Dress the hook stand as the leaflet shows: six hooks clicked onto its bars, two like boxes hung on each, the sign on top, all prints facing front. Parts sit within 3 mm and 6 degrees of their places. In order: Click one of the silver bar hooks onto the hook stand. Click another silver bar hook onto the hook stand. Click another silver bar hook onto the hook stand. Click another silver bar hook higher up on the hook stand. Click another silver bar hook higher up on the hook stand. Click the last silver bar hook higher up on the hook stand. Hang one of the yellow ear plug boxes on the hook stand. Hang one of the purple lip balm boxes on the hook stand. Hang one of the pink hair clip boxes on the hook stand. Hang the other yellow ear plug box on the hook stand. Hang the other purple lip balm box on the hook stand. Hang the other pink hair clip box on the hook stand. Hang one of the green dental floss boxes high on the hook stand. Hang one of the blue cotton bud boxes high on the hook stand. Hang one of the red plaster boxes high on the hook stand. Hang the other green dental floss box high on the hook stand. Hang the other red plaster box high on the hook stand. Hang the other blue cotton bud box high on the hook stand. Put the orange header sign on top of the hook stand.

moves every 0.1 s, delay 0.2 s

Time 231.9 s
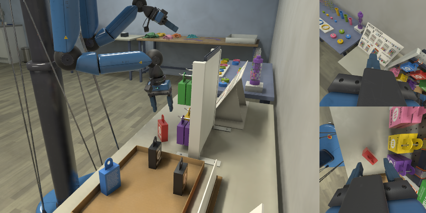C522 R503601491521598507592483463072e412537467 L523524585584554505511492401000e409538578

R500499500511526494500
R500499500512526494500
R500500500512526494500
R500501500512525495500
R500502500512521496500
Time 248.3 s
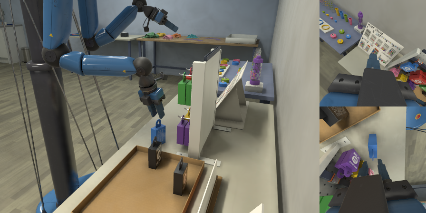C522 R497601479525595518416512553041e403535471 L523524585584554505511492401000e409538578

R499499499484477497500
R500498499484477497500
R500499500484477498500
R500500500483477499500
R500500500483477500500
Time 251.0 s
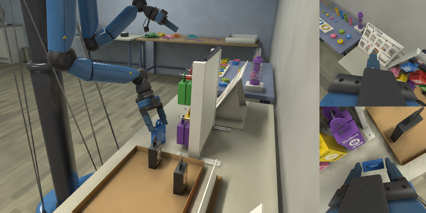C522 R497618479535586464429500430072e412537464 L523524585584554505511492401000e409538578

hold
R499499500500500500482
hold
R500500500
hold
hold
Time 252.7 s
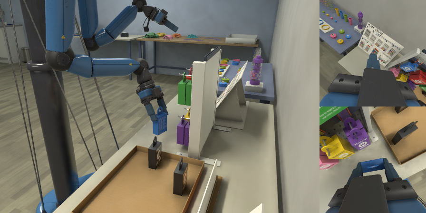C522 R501601484538587467433501426061e412537463 L523524585584554505511492401000e409538578

R519464531500492500500
R519464531500492500500
R518464530500492500500
R518464530500493500500
R520464531500493500500
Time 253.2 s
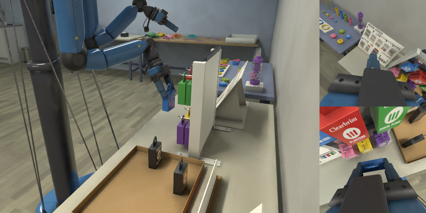C522 R510583499541587472444500417061e422538468 L523524585584554505511492401000e409538578

R521465530500492500500
R521470525500493500500
R522477519500494500500
R523488509500496499500
R523498499
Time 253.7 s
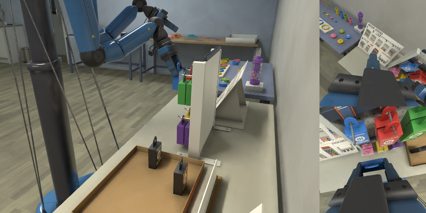C522 R521564515544587478456500410061e436537480 L523524585584554505511492401000e409538578

R518502495
R511503496
R505502498
hold
hold
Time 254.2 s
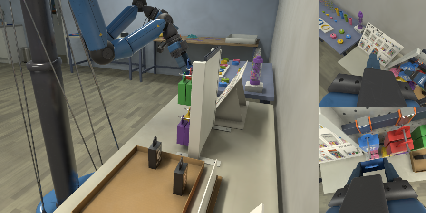C522 R532562516546587480459500409061e443535484 L523524585584554505511492401000e409538578

hold
hold
hold
R507503497
R513506494501500500500
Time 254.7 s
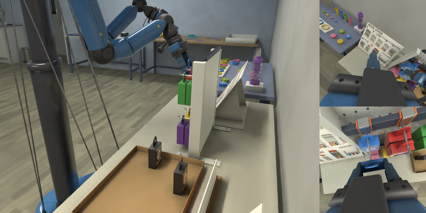C522 R532562516546586480459500409061e443535484 L523524585584554505511492401000e409538578

R516506493
R517506493
R513505494
R508504496500500500510
R503502499
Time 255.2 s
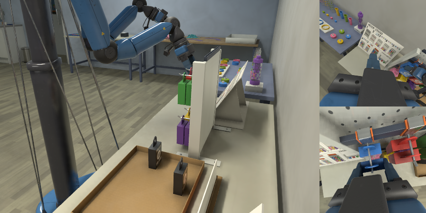C522 R540565512546587480459501409061e446535484 L523524585584554505511492401000e409538578

hold
hold
hold
hold
hold
hold
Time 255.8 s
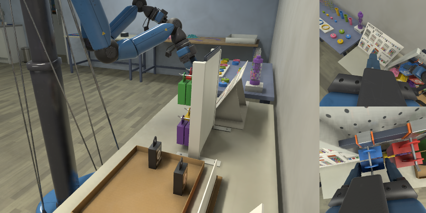C522 R541566512546587480459501409071e447534484 L523524585584554505511492401000e409538578

R494494502
R487488505
R479484506501499501500
R472485505502497503500
R463494497505494506500
R456504489508491510500
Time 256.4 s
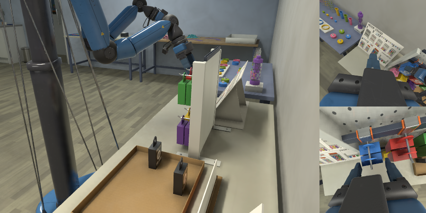C522 R536562514545587481460501408071e445535483 L523524585584554505511492401000e409538578

R455510484509489511500
R457513483509488511500
R462512485507490510500
R470509488506493508500
R480506492504495506500
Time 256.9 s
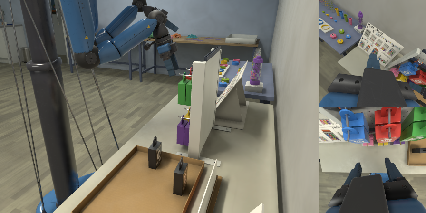C522 R513564509532595501476509403071e429538473 L523524585584554505511492401000e409538578

R488503496502497504500
R495501498501499502500
R499500499
hold
hold
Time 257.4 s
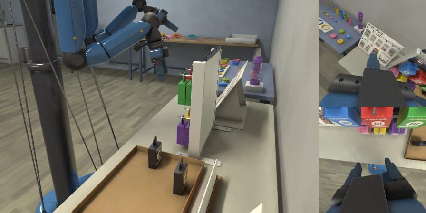C522 R503566505523597510483514402071e421538469 L523524585584554505511492401000e409538578

R500502500 L500501500
R500506500e500506500 L500506500e499506500
R500512500e500514500 L500513500e499514500
R500519500e500519500 L500519500e499519500
R500524500e499520499 L500523500e497520500
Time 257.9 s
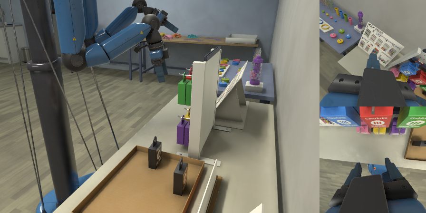C522 R503569505523597510483514402071e421539469 L523526585584554505511492401000e408539578

R500525500e498520499 L500525500e496520500
R500522500e499520500 L500522500e498520500
R499519500e500520500 L499519500e500520500
R499519500e500520500 L500519500e500520500
R500520500e500520500 L500520500e500520500
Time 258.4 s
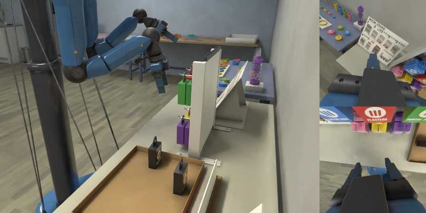C522 R503582505523597510483514402071e421552469 L523539585584554505511492401000e407552578

R500520500e500520500 L500519500e500520500
R500519500e500520500 L500519500e500520500
R500519500e500520500 L500519500e500520500
R500519500e500520500 L500519500e500520500
R500519500e500520500 L500519500e500520500
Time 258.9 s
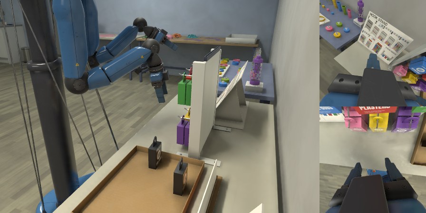C522 R503593505523597510483514402071e420563469 L523551585584554505511492401000e407563578

R500518500e500520500 L500519500e500520500
R500515500e501520501 L500516500e502520500
R500510500e502517501 L500509500e504517500
hold
hold
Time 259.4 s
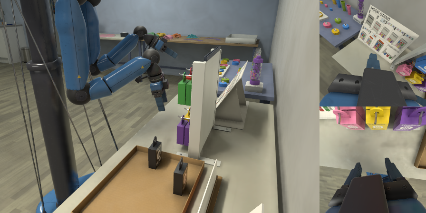C522 R503602505523597510483514402071e421573469 L523559585584554505511492401000e408573578

hold
L499501500
hold
B499499500
B497496500
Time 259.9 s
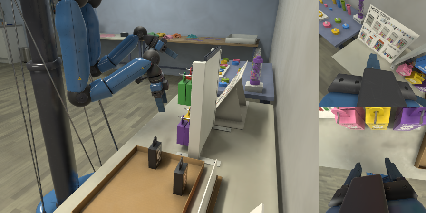C522 R503602505523597510483514402071e421574469 L523559585584554505511492401000e409574578

B493491500
B489484500
B485478500
B481473500
B477469499
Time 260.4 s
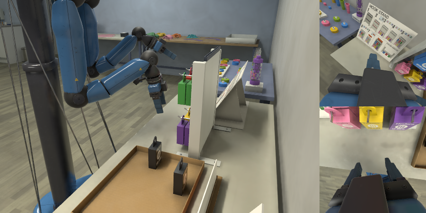C522 R500602500522597509483513402071e419574465 L520560580584554505511492401000e406574573

B475465499
B473463500
B471461500
B470459500
B470459500
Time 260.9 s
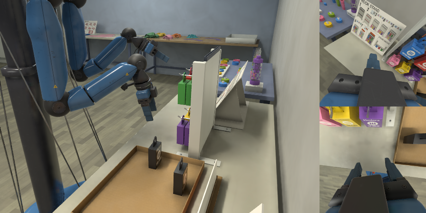C522 R487602477523597510483514403071e405574441 L508560557584554505511492401000e393574550

B471460500
B472461499
B474464499
B477468500
B480471500
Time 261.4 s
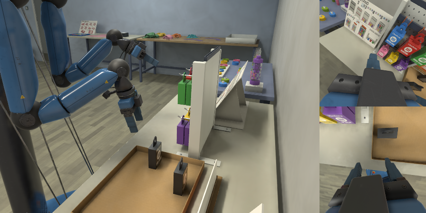C522 R474602453523597510482514403071e392574418 L494559533584554505511493401000e380574526

B483476500
B486482500
B490487500
B495493500
hold
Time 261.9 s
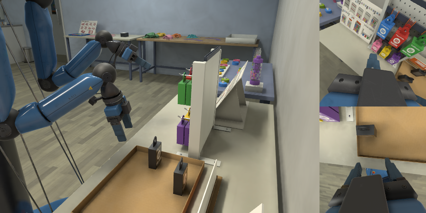C522 R466602440523597510482514403071e384574405 L487559520584554505511493401000e372574513

hold
R506500497501505501464
R512500489503511503500
R520500481505519505500
R526500476506525506500
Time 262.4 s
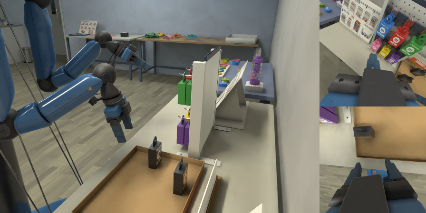C522 R469602438521597510474516405069e386574405 L487560520584554505511492401000e372574513

R530499475507527507500
R532499474508528508500
R533499474508528507500
R533499473508527507500
R535498472509527507500
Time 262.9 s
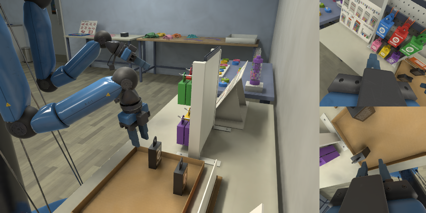C522 R485602424514598515429521433035e402573407 L487560520584554505511492401000e372574513

R537497472509527506500
R538497472510526506500
R539497471511526506500
R541496470511526506500
R542496470512526505500
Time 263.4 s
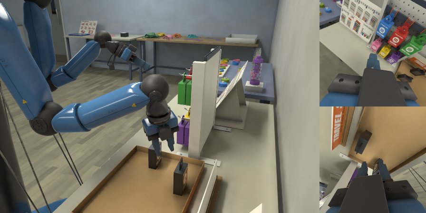C522 R503601409512596526405519475035e418569403 L487559520584554505511492401000e372574513

R543497470512525504500
R541498471512524503500
R536500474510521502500
R529503479508516502500
R519506487505511501500
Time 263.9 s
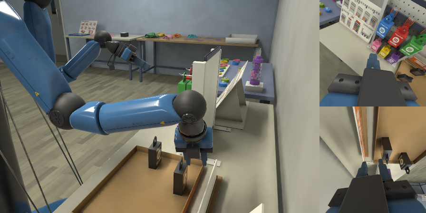C522 R528600392520589541405508529035e440556390 L487559520584554505510492401000e372574513

R510507494503506500500
hold
hold
R499500500
hold
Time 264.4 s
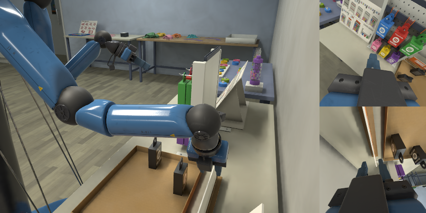C522 R533602388524586544408505539035e444552387 L487559520584554505511492401000e372574513

R500500500
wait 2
R498509494500500501500
R497520489501499502500
R498527490501499502500
R499527494
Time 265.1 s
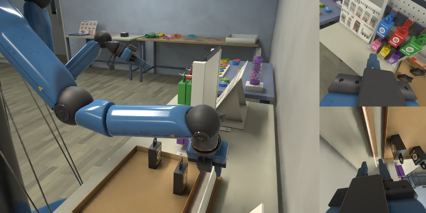C522 R533605386523587544408504539035e444551386 L487559520584554505511492401000e372574513

R499523497
R499515499
R500507500
hold
R500499500
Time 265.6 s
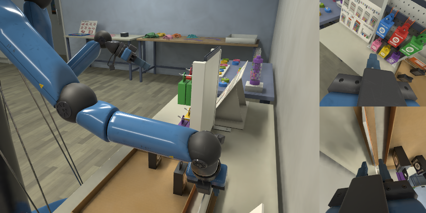C522 R532617384521587545408503538035e447549384 L487559520584554505511492401000e372574513

R499499500500500500465
hold
R500500500
hold
hold
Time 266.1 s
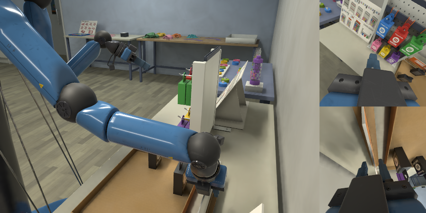C522 R532617384521587545408503538035e446549384 L487559520584554505511492401000e372574513

hold
hold
hold
hold
hold
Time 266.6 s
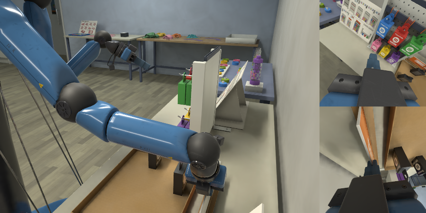C522 R532617384521587545408502539003e446549384 L486559520584554505511492401000e372574513

R501490500
R501479501
R502469505
R502464512500498500500
R504460522500497501500
R506459530500497501500
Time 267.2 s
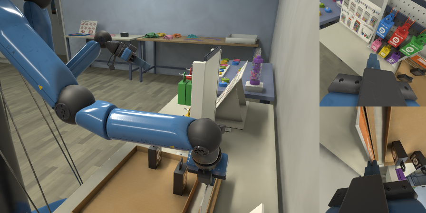C522 R533605386521587545407503538003e445551386 L487559520584554505511492401000e372574513

R506460534500497501500
R506461536
R507461536500498500500
R507462536500498500500
R507462536500498501500
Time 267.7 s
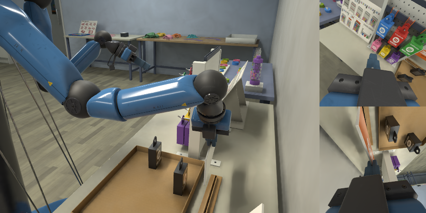C522 R536583404518587545406502534003e449549394 L487559520584554505511492401000e372574513

R506462537
R506461537500499500500
R506462536
R506462536500500500500
R506461536500501499500
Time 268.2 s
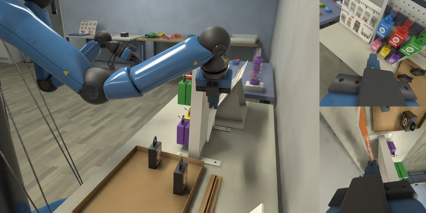C522 R540562425517588545405502531003e457542402 L487559520584554505511492401000e372574513

R506461536
R506462536500502499500
R506462536
R506461536500502499500
R506461536500503499500
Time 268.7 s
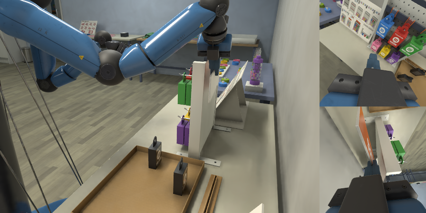C522 R544541445519588544406503534003e465531413 L487559520584554505511492401000e372574513

R505461536500503499500
R504462537501503499500
R503462537501503499500
R502463537500502500500
R500466538499501502500
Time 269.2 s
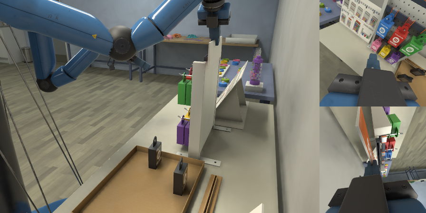C522 R547520465522587543408504539003e471516425 L487559520584554505511492401000e372574513

R497473535499500503500
R496481530499500503500
R498496521499500502500
R501509513
R502514505
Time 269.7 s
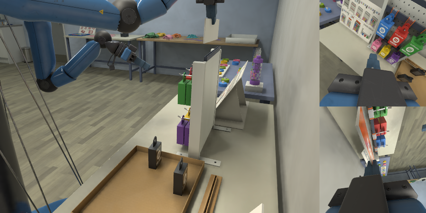C522 R546509482518589541408501540003e472500436 L487559520584554505511492401000e372574513

R501512501
R501506500
hold
R499499500
hold
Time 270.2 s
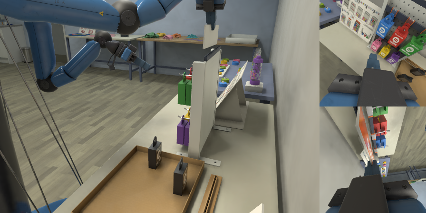C522 R547514484518589541408501540003e472502436 L487559520584554505511492401000e372574513

hold
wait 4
R499499499
hold
hold
hold
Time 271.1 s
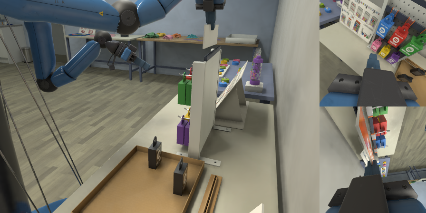C522 R547514484518589541408501540003e472503436 L487559520584554505511492401000e372574513

R501500501
R503501501
R504502501499500501500
R504502501
R504502501
R504502501
